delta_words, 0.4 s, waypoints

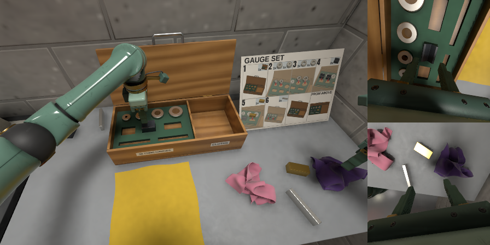R 445 407 219, -1 100 1, 86 0 52, 62. L -139 451 415, 0 100 0, 14 0 -99, 43. Base. Head 0 50. Camera 602, 0 77 64, 100 0 0

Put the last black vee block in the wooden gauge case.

R right 0 L left 99 up 3 away 2 ccw 24 open 20 B500500500
